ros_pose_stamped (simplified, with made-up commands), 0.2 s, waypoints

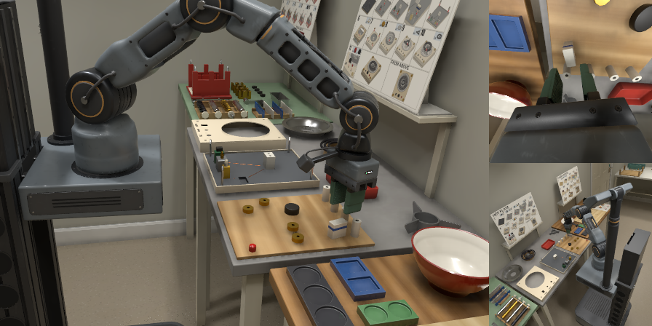R 544 -234 87, 0 0 -100, -29 96 0, 32. Base. Camera 178 -964 501, 19 90 -40, 98 -19 5
pose: {position: {x: 0.5437, y: -0.2345, z: 0.0869}, orientation: {x: -0.148, y: 0.989, z: 0.000, w: 0.002}}
gripper: {position: 0.0324}
base: {forward: 0.0000, left: 0.0000, turn_left: 0.000}

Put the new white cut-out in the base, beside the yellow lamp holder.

pose: {position: {x: 0.5330, y: -0.2375, z: 0.0519}, orientation: {x: -0.149, y: 0.989, z: 0.000, w: 0.002}}
base: {forward: 0.0001, left: 0.0000, turn_left: 0.001}
